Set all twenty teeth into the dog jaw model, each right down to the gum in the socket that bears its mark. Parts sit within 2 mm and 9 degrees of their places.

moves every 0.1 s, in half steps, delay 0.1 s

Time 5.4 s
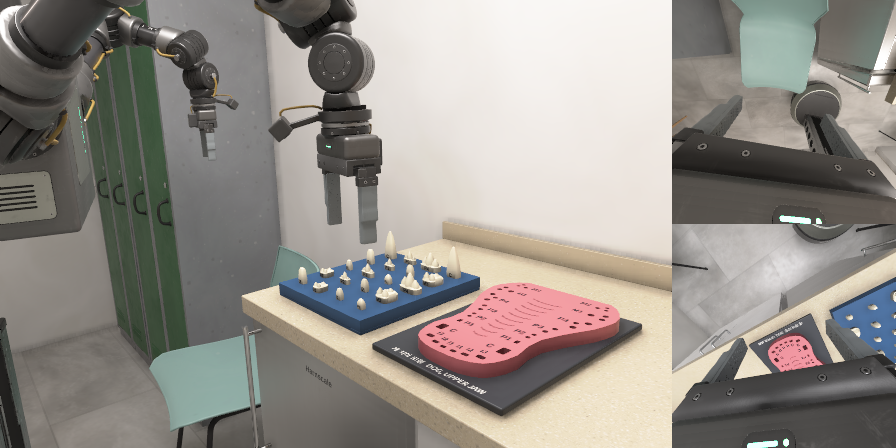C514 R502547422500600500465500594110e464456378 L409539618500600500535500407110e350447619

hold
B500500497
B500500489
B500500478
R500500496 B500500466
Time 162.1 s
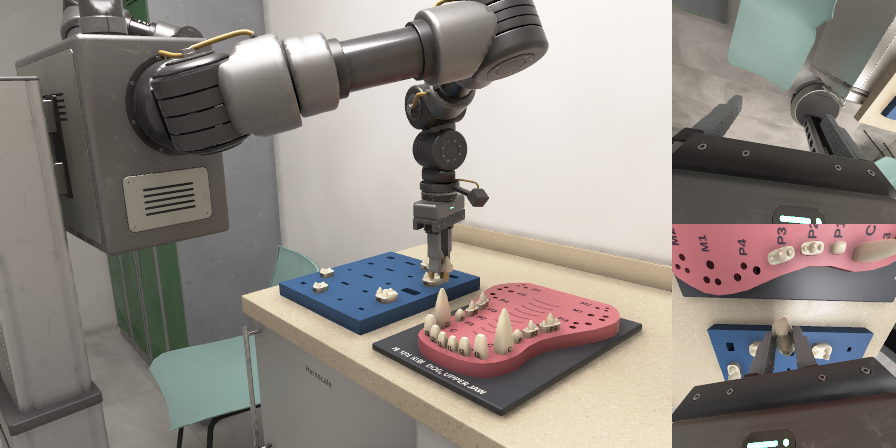C514 R547580478500600500443500418025e553483421 L410539602500600500565500424110e354447582

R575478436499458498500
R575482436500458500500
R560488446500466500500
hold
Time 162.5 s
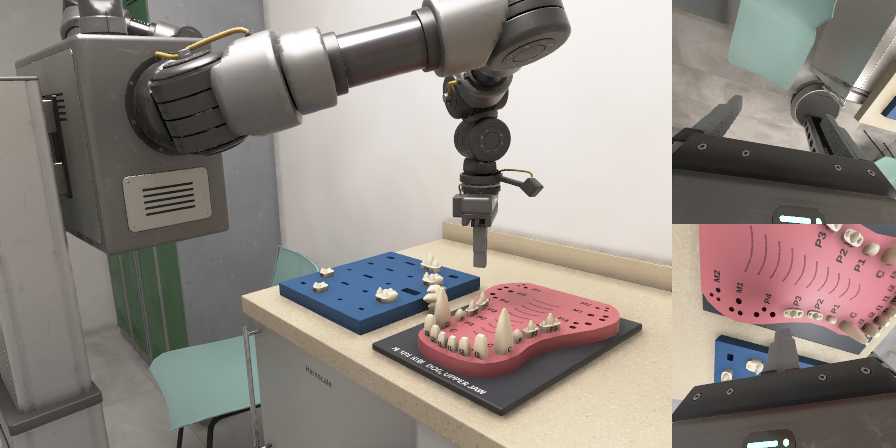C514 R562576465500600500469500405000e553481409 L409539602500600500565500424110e354447582

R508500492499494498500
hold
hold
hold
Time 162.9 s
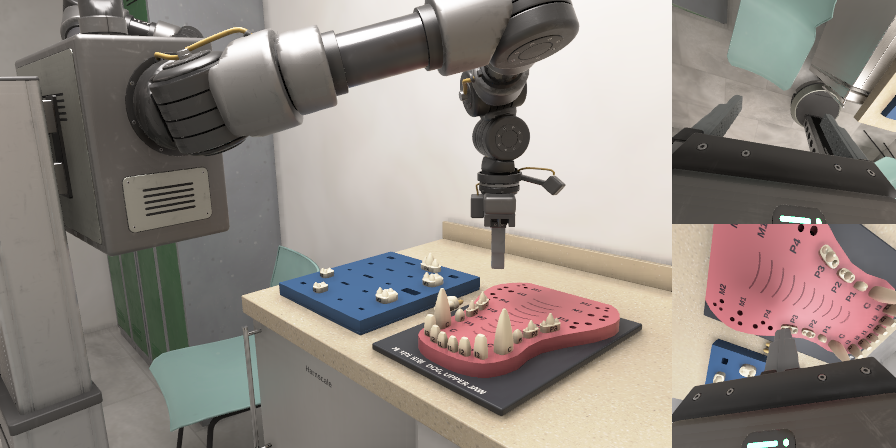C514 R564576463500600500474500403000e553481408 L409539602500600500565500424110e354447582

hold
R486506502500492500517
R471514508500482500500
R462516512500472500500
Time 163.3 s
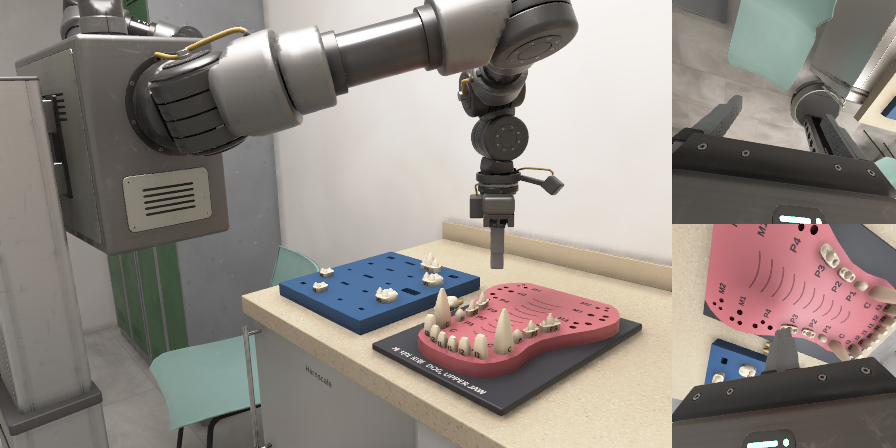C514 R563576463500600500476500403000e553482408 L410539602500600500565500424110e354447582

R462516514500468500500
R462516512500464500500
R462518512500462500500
R461520510500462500500
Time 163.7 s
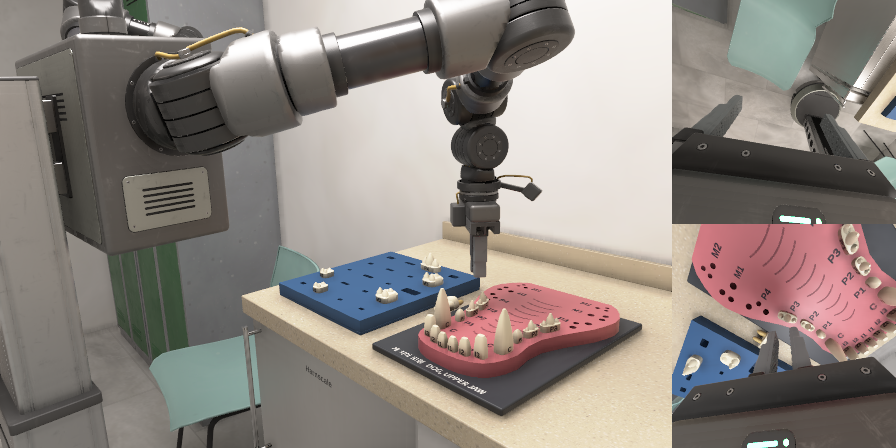C514 R556580466501600500497500400017e554483411 L409539602500600500565500424110e354447582

R463520511500462500500
R463518511501460502500
R462518512501460502500e500502520
R463520509500460500500e498502527
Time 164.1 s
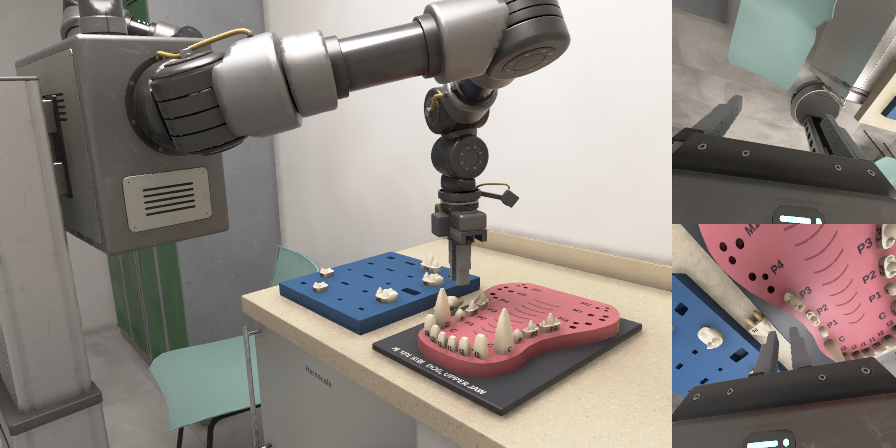C514 R548584468500600500524500403017e554484414 L409539602500600500565500424110e354447582

R463520509500462500500
R465522510500466500500
R467524510500470500500
R473522509500476500500
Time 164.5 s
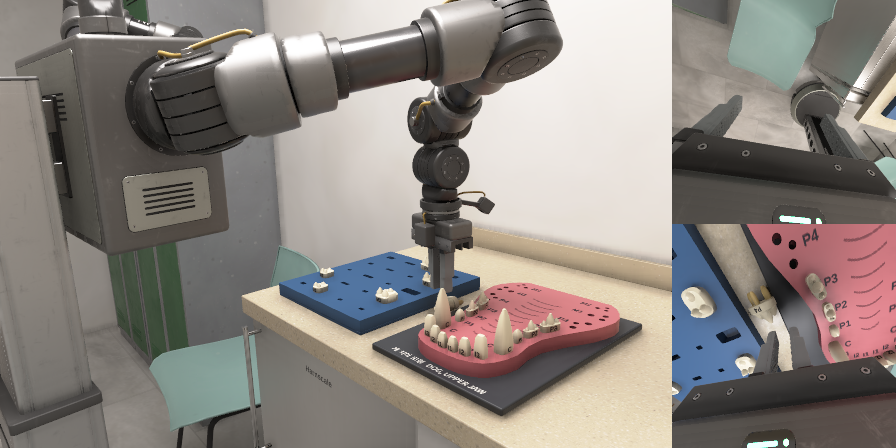C514 R541588470500600500548500412017e554486420 L409539602500600500565500424110e354447582

R481518506500482500500e502520510
R490512502500490500500
hold
hold
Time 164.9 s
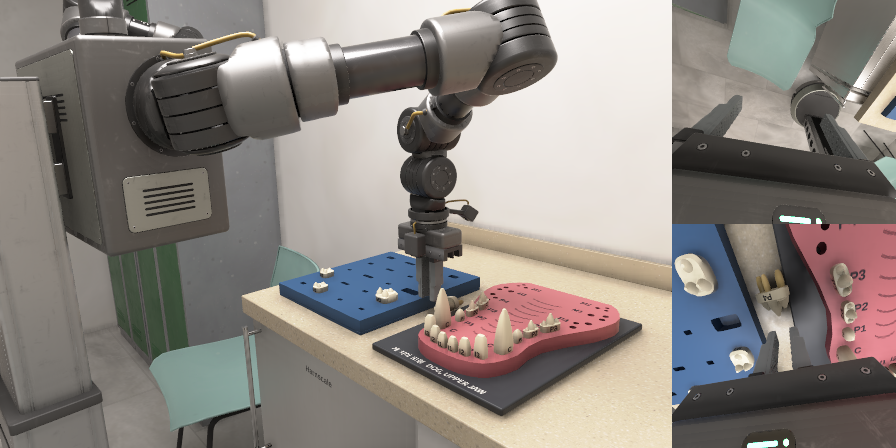C514 R537592471500600500560500420017e554489423 L409539602500600500565500424110e354447582

hold
hold
R501514502
R499530503
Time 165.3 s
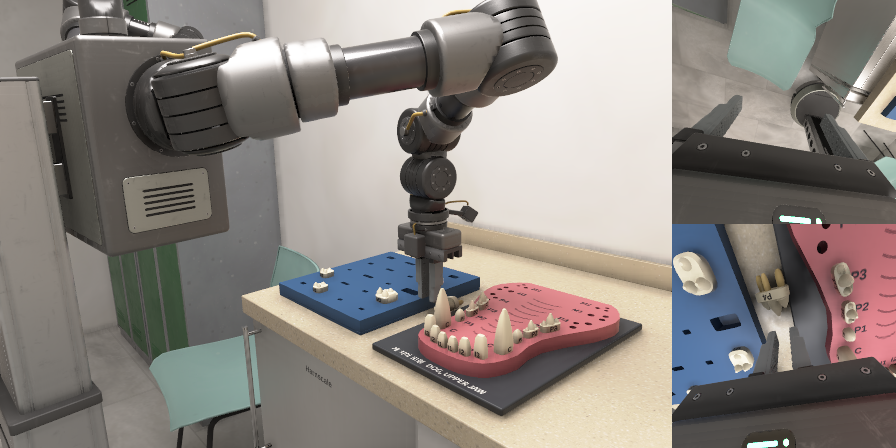C514 R537592471500600500560500420017e554489422 L409539602500600500565500424110e354447582

R499536503
R499532503
R501524502
R503516501
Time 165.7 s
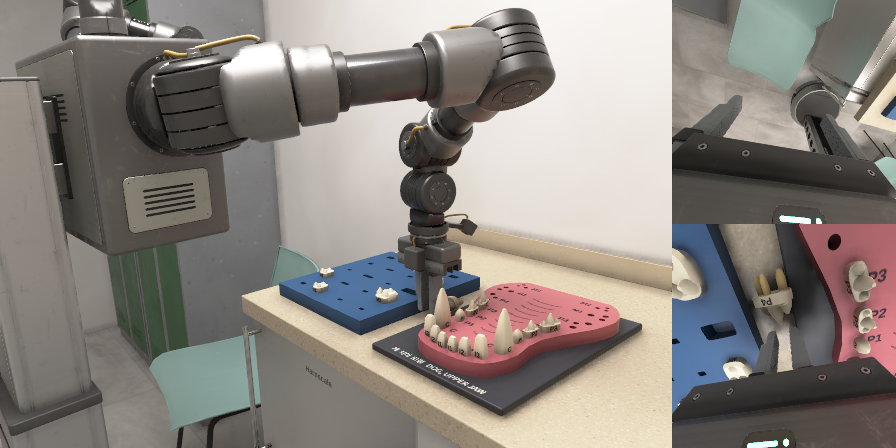C514 R537599472500600500560500420017e554494424 L410539602500600500565500424110e354447582

R506508504
R512508508
R521508515
R532508524
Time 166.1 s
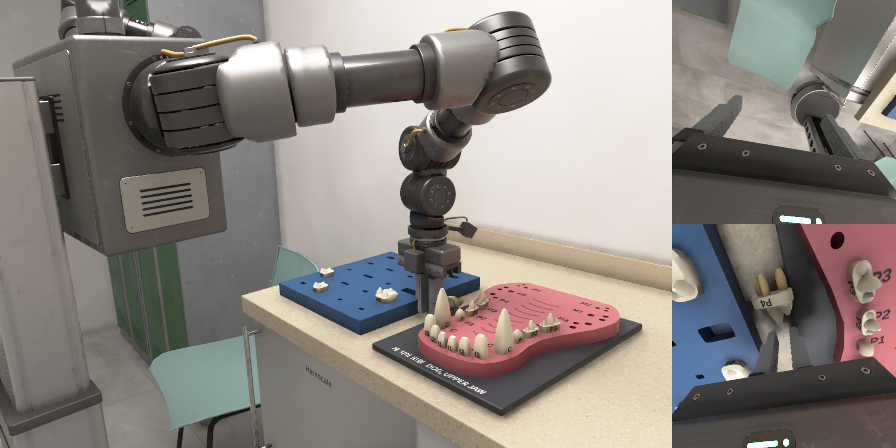C514 R537599472500600499560499420017e554495425 L409539601500600500565500424110e354447582

R540508529
R547508534
R550508537
R559508542
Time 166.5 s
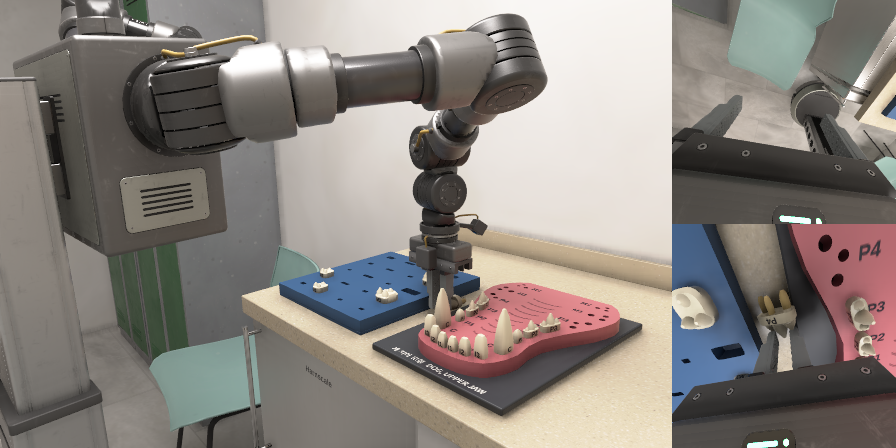C514 R545599478500600499559499420017e553496429 L409539601500600500565500424110e354447582

R562508543
R568508547e490500539
R566508548501498502500
R567508550
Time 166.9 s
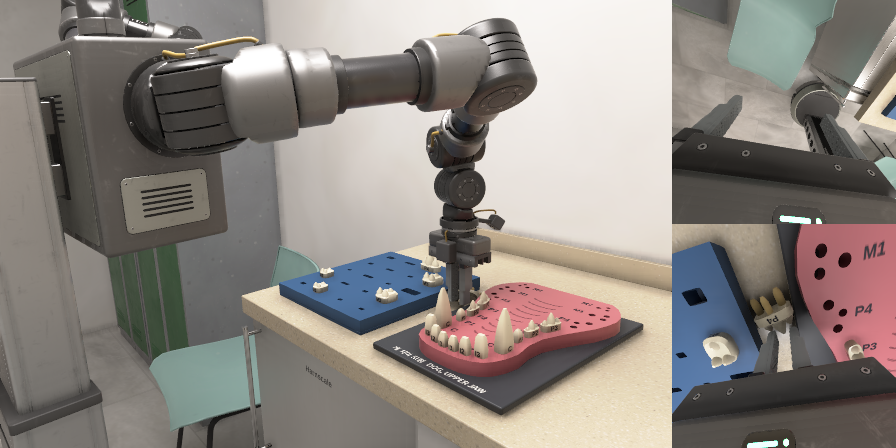C514 R556599486500600499559500420017e552496436 L409539601500600500565500424110e354447582

R565508546
R559502542
R553498538e486524543
R549496538
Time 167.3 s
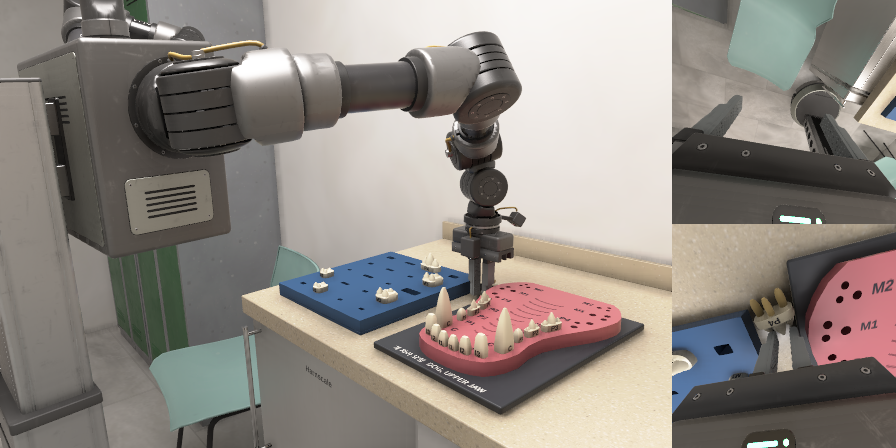C514 R567600494499600500560500420017e549498443 L410539602500600500565500424110e354447582

R546500533
R544500531
R538500527
R529500522e476526541
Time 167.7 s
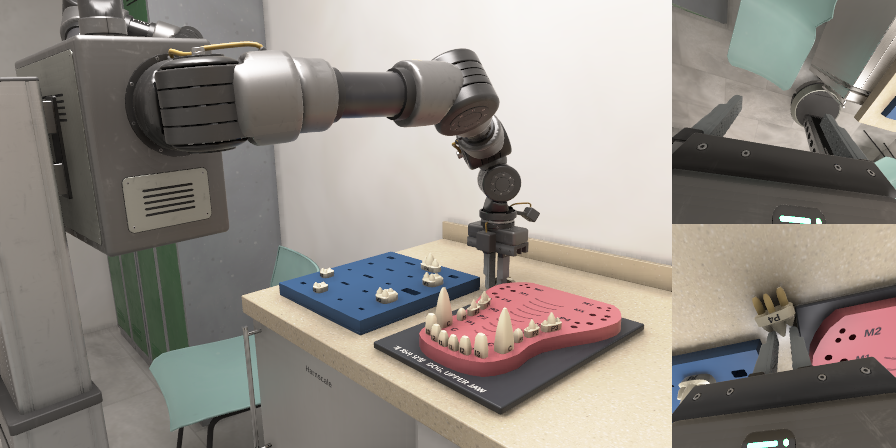C514 R576600501499600500560500420017e545503453 L409539602500600500565500424110e354447582

R519500514e483522531
R512500508e486514519
R505498502e496504506
R497496499e504496494
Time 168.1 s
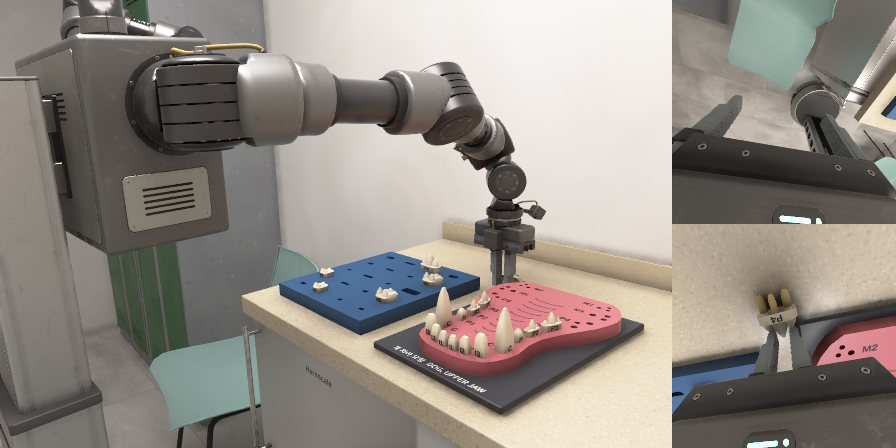C514 R580600504500600500560500420017e541507460 L409539602500600500565500424110e354447582

R493488494e510484483
R490478491500500500540e514476477
R489466489500500500540e515470474
R490458491500500500540
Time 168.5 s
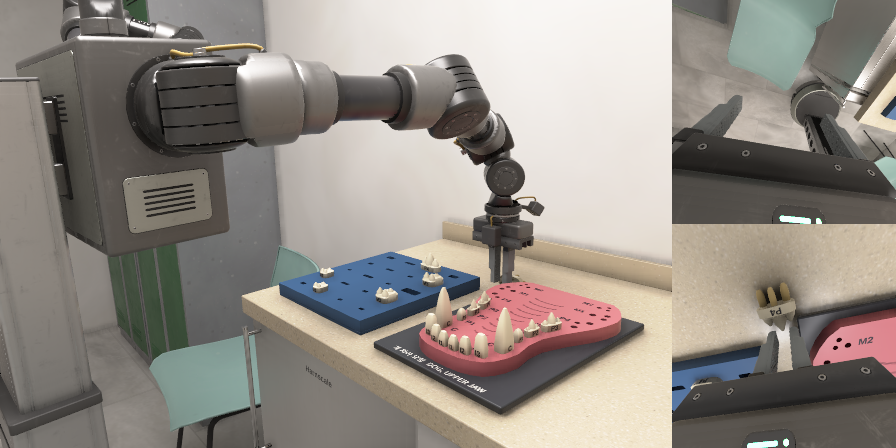C514 R578597503500600500560500420017e543504457 L409539602500600500565500424110e354447582

R491460493500500500536
R491470495
R497482497500500500500
hold
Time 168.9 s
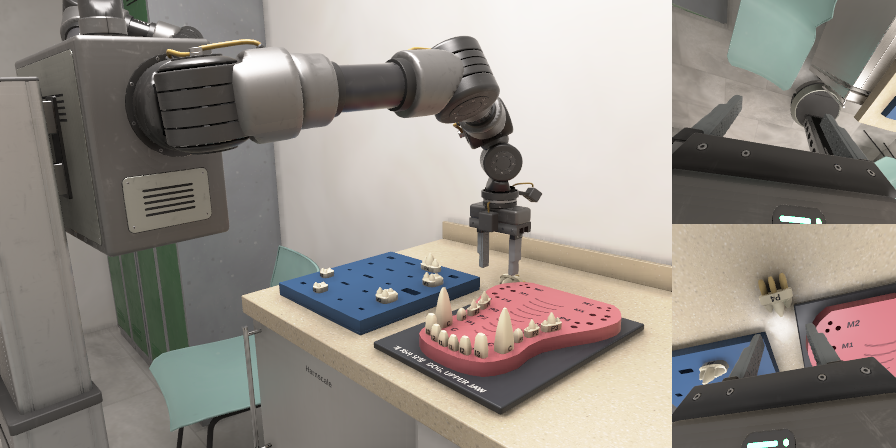C514 R576590501500600500560500420059e545498453 L409539602500600500565500424110e354447582

hold
hold
R504502505506500493500
R513500510512500486500
R518500512516498480500
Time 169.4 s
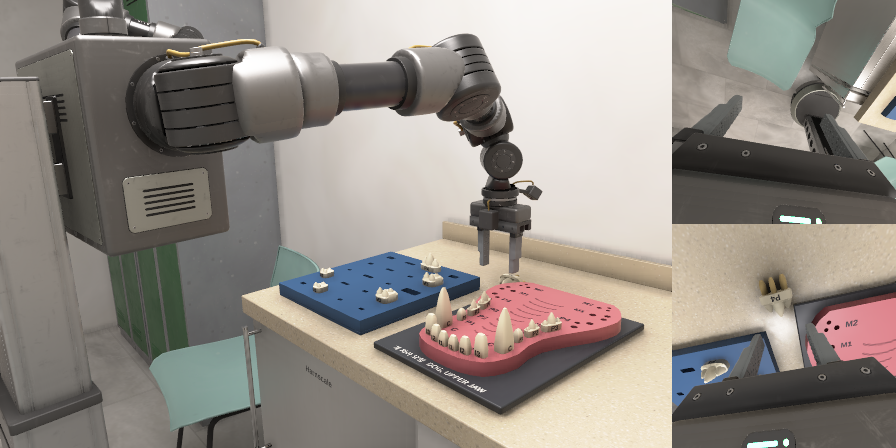C514 R577590502503600502560500420059e547497450 L409539602500600500565500424110e354447582

R519500514517498478500
R517500515518498477500
R517500515518500477500
R517500515518500477500
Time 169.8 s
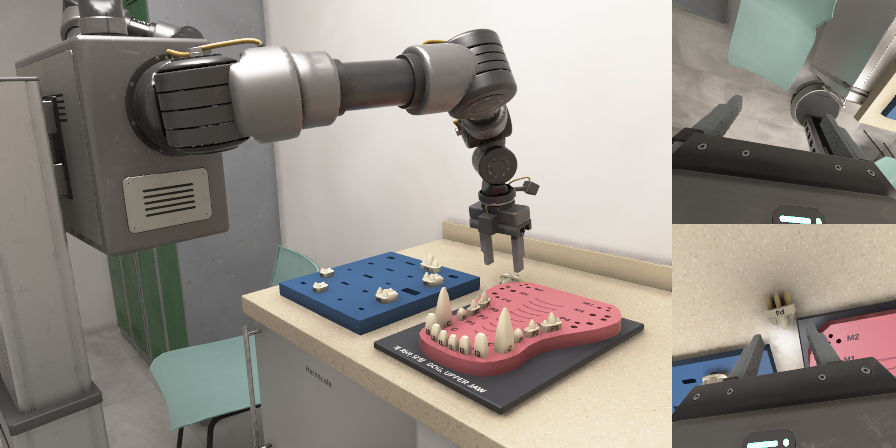C514 R581590505518597514561500421059e550497441 L409539602500600500565500424110e354447582

R517502515518498477500
R516502513518498477500
R514502513518500477500
R515502511518500477500
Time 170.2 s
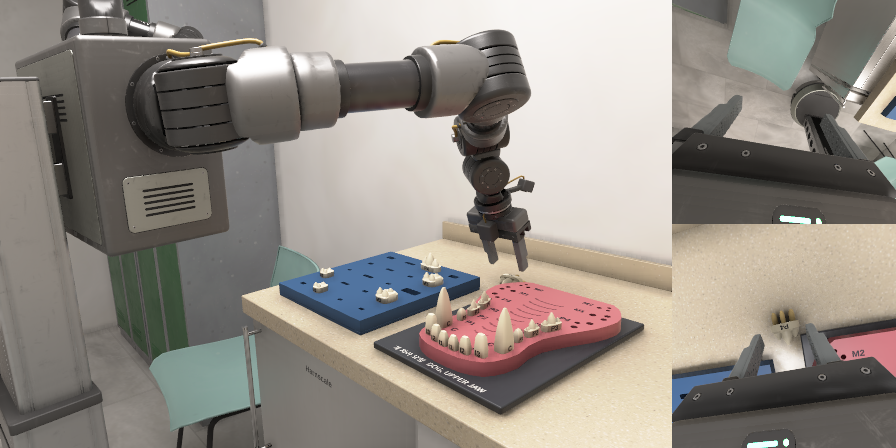C514 R584590508533591526562500421059e552499435 L409539602500600500565500424110e354447582

R514504512518498477500
R512508508516498480500
R508510508511500485500
R505506502507500491500
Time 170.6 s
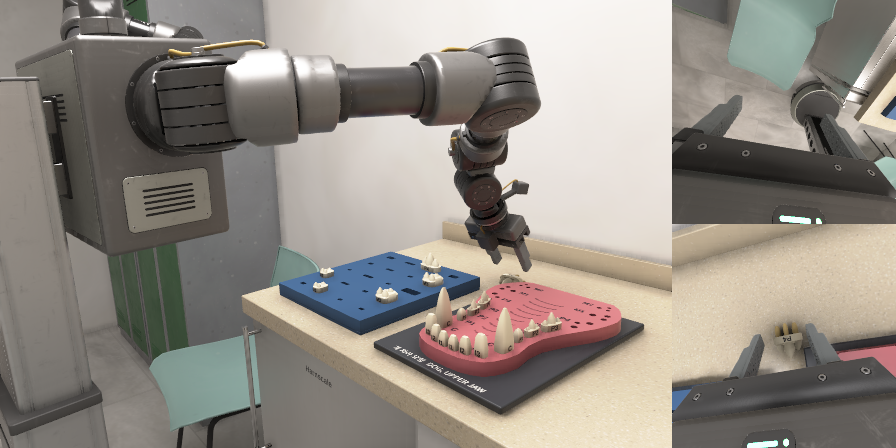C514 R587591510545582536562501422059e553503430 L409539602500600500565500424110e354447582

hold
hold
hold
R500506500
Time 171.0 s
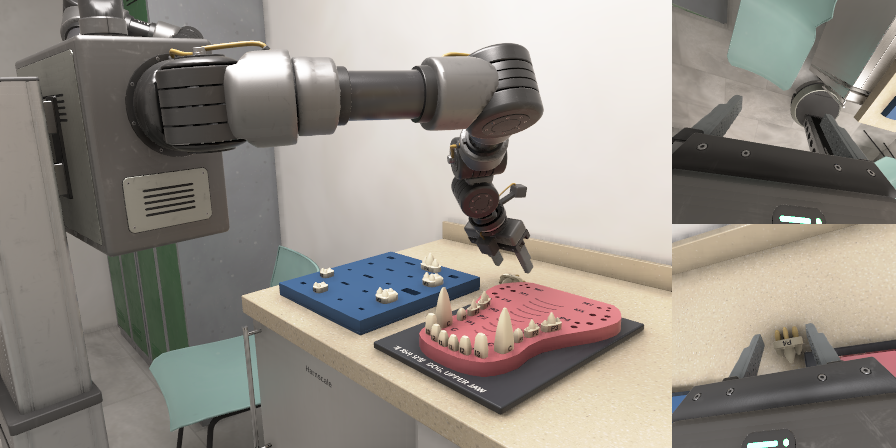C514 R587592510547579538562500422059e553503430 L409539602500600500565500424110e354447582

R500514500
R500524500
R502530499
R500532500
